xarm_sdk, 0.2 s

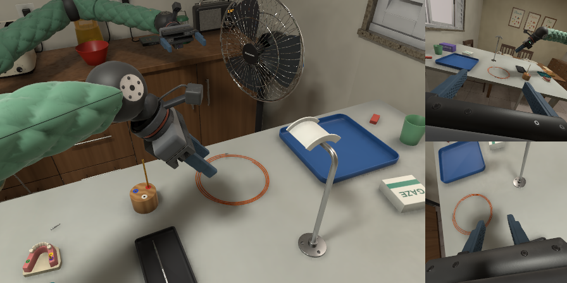R 756 -409 1061, 60 4 -80, 5 -100 -1, 44. L 809 163 1076, 21 -97 -7, -98 -21 1, 110. Camera 687 -840 1438, 15 78 -61, 98 -22 -3
right.set_servo_cartesian([756.2, -409.2, 1061.2, -179.3, -37.0, 2.5])
right.set_gripper_position(343)
left.set_servo_cartesian([808.6, 163.2, 1075.9, 174.9, -85.9, -72.6])
left.set_gripper_position(850)

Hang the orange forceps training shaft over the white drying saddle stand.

right.set_servo_cartesian([785.9, -393.3, 1020.2, -179.9, -28.9, 2.4])
right.set_gripper_position(304)
left.set_servo_cartesian([809.2, 163.1, 1075.3, 175.4, -85.9, -73.1])
